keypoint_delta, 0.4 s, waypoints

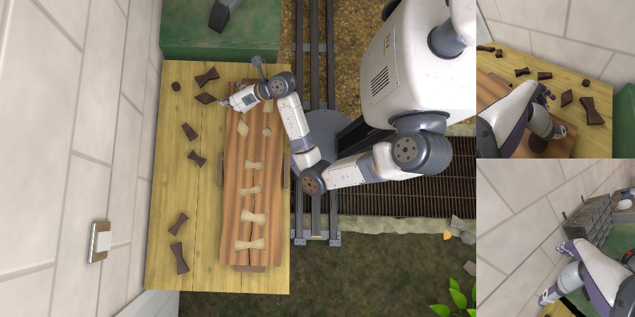R -29 693 627, -83 45 -33, -38 -1 93, 96, tips 15 -12 123, 21 106 124, 4 106 125, -13 107 122, -28 104 102. L -27 1042 416, -43 77 48, 72 -3 69, 40, tips 15 -9 124, 14 -85 125, 6 -44 74, -10 -40 66, -21 -39 60. Base. Camera 1974, 1 98 17, 100 -1 0

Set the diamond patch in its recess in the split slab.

R499501500501501500500501500 L435512520473511468498508459t500500500i500500500m500499499r500500499l500500500 B500500500
